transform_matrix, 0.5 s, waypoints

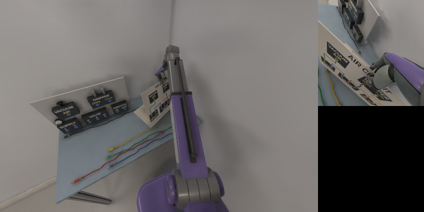R 661 -137 304, -28 -13 -95, 76 58 -30, 0, tips 16 40 122, 28 53 121, 4 51 123, -12 49 119, -27 51 106. Base. Camera 32 137 775, 65 -25 -72, -37 -93 0
matrix: -0.592 0.757 -0.277 0.661 0.804 0.581 -0.127 -0.137 0.065 -0.297 -0.953 0.304; gripper: 0.000; thumb: 0.016 0.040 0.122; index: 0.028 0.053 0.121; middle: 0.004 0.051 0.123; ring: -0.012 0.049 0.119; little: -0.027 0.051 0.106
base: 0.000 0.000 0.000

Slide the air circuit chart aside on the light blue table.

matrix: -0.591 0.757 -0.278 0.661 0.804 0.581 -0.128 -0.135 0.064 -0.299 -0.952 0.305; thumb: 0.013 0.074 0.102; index: 0.020 0.037 0.114; middle: 0.005 0.035 0.113; ring: -0.011 0.044 0.116; little: -0.028 0.052 0.106
base: 0.000 -0.005 0.000
